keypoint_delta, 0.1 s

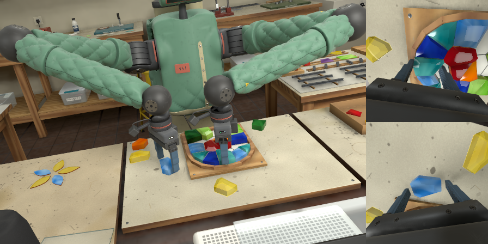R -120 543 859, 0 100 0, -53 0 85, 89. L 60 533 849, 0 100 0, 7 0 100, 64. Camera 1371, -6 43 90, 99 13 0

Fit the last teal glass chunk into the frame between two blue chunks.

R499504500479499534521499466 L500503500501501510499501490
